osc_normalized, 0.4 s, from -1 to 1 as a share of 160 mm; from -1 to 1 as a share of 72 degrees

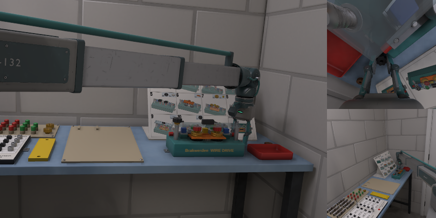R 658 -813 15, 0 0 -100, 69 72 0, 26. Base. Camera -416 -306 331, 96 -20 -19, -19 -98 6

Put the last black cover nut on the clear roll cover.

[-0.004, 0.004, 0.180, 0.000, 0.000, 0.007, 0.61, 0.000, 0.000, 0.000]
